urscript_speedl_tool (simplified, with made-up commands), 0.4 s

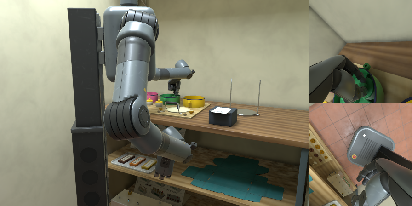R 47 493 1036, 0 36 93, -24 91 -34, 35, tips 17 21 124, 26 72 125, 6 73 124, -15 73 121. L 140 330 1815, 0 100 -1, 47 -1 -88, 1, tips 16 -34 124, 24 -58 125, 6 -44 67, -13 -41 60. Base. Camera 1244, 0 21 98, 100 1 0

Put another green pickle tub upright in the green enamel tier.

right: speedl(in_tool([0.000, 0.000, 0.000, 0.00, 0.00, 0.00]), a=5)
right: rq_move(163)
right: set_thumb([0.000, 0.000, 0.000])
right: set_index([0.000, 0.000, 0.000])
right: set_middle([0.000, 0.000, 0.000])
right: set_ring([0.000, 0.000, 0.000])
left: speedl(in_tool([-0.001, 0.001, 0.027, 0.00, 0.00, 0.00]), a=5)
left: rq_move(255)
left: set_thumb([0.001, -0.001, 0.000])
left: set_index([0.003, 0.001, 0.000])
left: set_middle([0.000, -0.003, -0.003])
left: set_ring([0.000, -0.003, -0.002])
set_base([0.000, 0.000, 0.000])
